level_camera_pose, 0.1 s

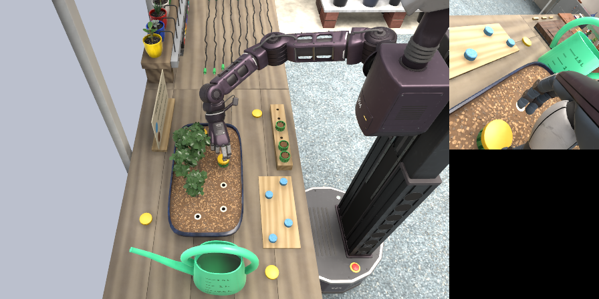R -8 922 682, 0 100 0, 26 0 -97, 49, tips 13 9 104, 20 70 105, 6 70 105, -8 34 55, -18 33 50. Base. Camera 1060, 0 80 60, 100 1 0
R498730421500600500526500403049t500500500i500500500m500500500r500500500l500500500 B500500500

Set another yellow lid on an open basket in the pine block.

R502727428500600500522500403049t499500500l500500499
